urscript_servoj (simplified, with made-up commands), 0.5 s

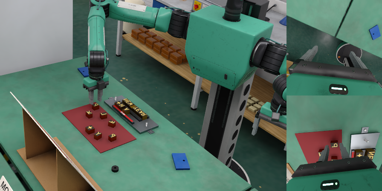R joints 100 64 -116 110 -92 73 144, 524 -362 52, 0 0 -100, -99 15 0, 36. L joints 113 78 -100 116 -80 99 -141, 467 424 233, 0 0 -100, 0 -100 0, 110. Torso joints 586. Base. Camera 1672 721 1055, -70 -50 -52, -62 78 9
right: servoj([1.7484, 1.1179, -2.0205, 1.9277, -1.5990, 1.2692, 2.5145])
right: rq_move(171)
left: servoj([1.9730, 1.3574, -1.7515, 2.0283, -1.3998, 1.7227, -2.4641])
left: rq_move(0)
set_torso([0.586])
set_base([0.000, 0.000, 0.0000])

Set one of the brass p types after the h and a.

right: servoj([1.7349, 1.1185, -2.0177, 1.9195, -1.6044, 1.2614, 2.6115])
set_base([0.000, 0.000, 0.0003])
